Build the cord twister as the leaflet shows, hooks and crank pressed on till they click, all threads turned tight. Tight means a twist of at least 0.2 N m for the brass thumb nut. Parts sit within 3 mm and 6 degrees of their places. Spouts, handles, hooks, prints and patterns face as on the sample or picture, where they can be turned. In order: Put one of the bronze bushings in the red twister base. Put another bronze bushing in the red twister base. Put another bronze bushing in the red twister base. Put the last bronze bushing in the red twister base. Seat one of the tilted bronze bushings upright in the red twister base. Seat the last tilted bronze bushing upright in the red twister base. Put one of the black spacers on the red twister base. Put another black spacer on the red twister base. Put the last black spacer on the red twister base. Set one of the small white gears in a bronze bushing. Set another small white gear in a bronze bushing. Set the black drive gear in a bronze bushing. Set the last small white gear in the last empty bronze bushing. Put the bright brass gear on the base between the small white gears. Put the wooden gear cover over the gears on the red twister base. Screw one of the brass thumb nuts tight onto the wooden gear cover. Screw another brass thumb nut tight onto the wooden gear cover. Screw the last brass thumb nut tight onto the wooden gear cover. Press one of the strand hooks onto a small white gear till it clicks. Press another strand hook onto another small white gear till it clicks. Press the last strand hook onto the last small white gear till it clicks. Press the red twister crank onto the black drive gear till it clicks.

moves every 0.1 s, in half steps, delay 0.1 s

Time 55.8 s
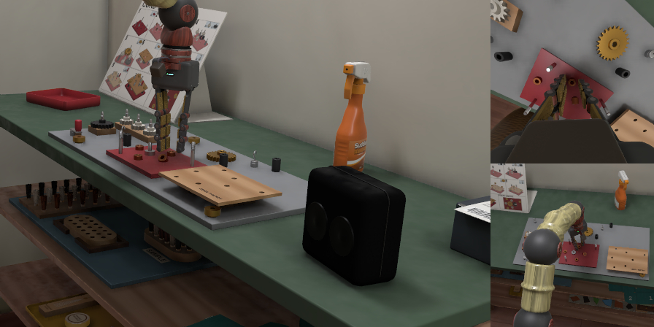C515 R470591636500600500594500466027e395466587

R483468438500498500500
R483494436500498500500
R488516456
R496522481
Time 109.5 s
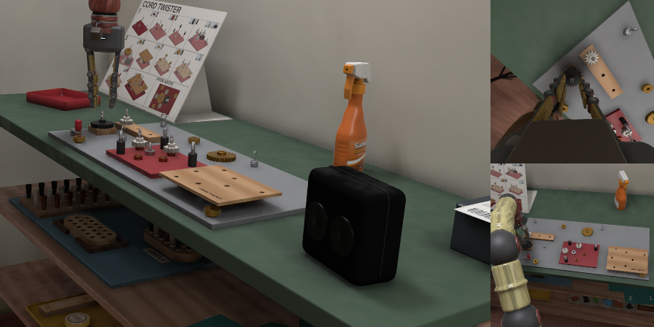C515 R422582692500600500600500498029e375467609

R498532496
R499530497
R499524497
R498514496500500500479
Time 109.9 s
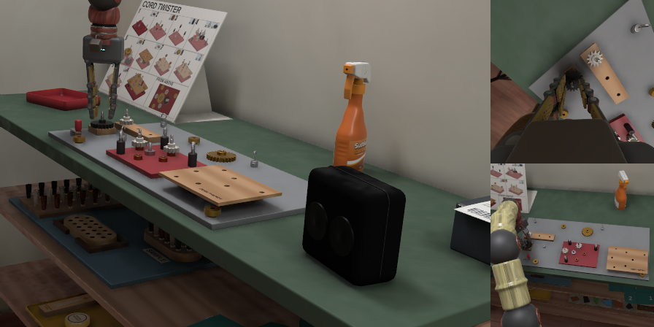C515 R422590692500600500600500498029e376470612

R498506496
hold
hold
hold
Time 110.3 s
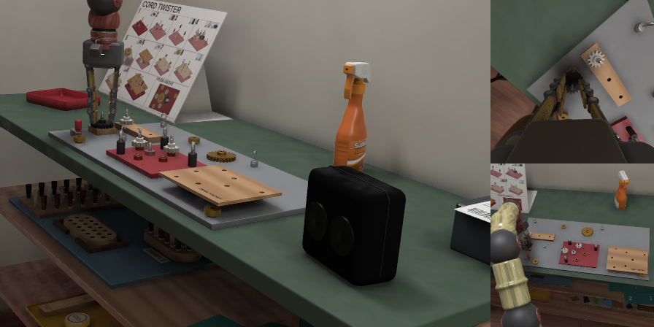C515 R422591692500600500600500498028e376470612

hold
hold
hold
R498484496
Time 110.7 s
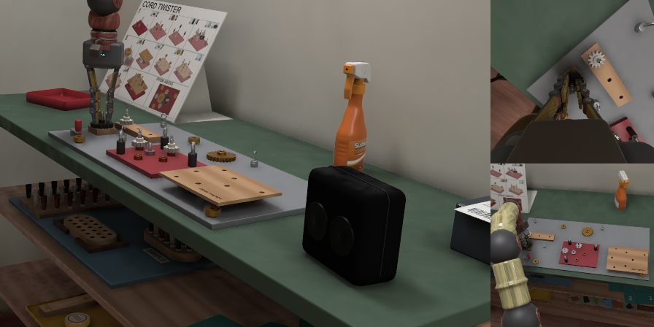C515 R422592692500600500600500498015e377471612

R498468496
R501446496
R501432491
R510424481
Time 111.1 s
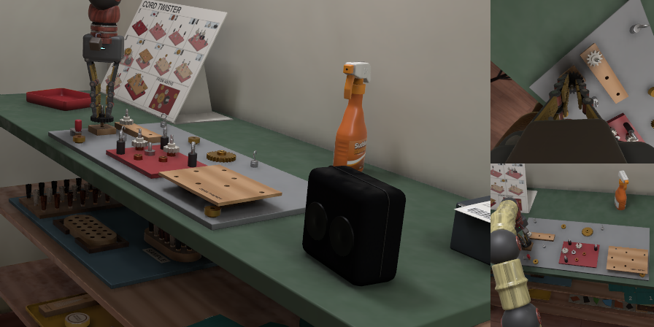C515 R422586692500600500600500498014e375468610

R522426464
R536442442
R546464427
R551482419
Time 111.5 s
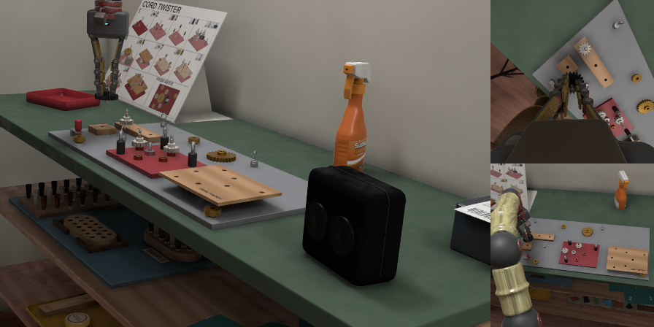C515 R427572685500600500600500498014e374462602

R554492416
R553496413500498500500
R552498414
R552496414
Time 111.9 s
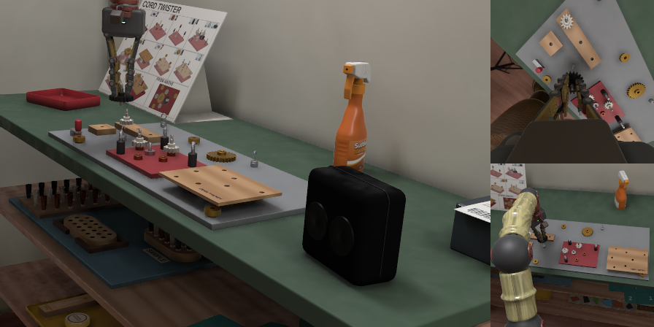C515 R438570667499600501600501499014e376459593

R553496413
R555496414498498499500
R555498414
R555498414
